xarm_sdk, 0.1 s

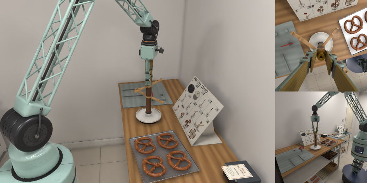R 552 -567 296, 0 0 -100, -91 42 0, 31. Base. Camera -647 -336 862, 88 -11 -47, -14 -99 -2
arm.set_servo_cartesian([552.2, -566.9, 295.9, 179.7, 0.0, -114.8])
arm.set_gripper_position(149)
base.move(0.0, 0.0, 0.0)

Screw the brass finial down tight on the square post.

arm.set_servo_cartesian([552.2, -566.9, 295.9, 179.7, 0.0, -134.8])
arm.set_gripper_position(0)
base.move(0.2, 0.0, 0.0)
